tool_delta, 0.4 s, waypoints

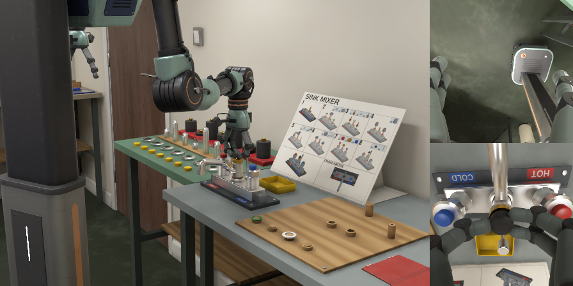R 67 423 1528, 0 100 0, -54 0 84, 18, tips 0 -19 129, 12 16 131, -12 16 131. L -475 209 1870, 0 100 0, 87 0 -50, 126, tips 0 75 145, 12 -74 147, -12 -74 147. Base. Camera 531, 0 24 97, 100 0 0

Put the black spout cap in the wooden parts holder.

R500500487500500500485t500521487i500480487m500479487 L500500500 B500500500
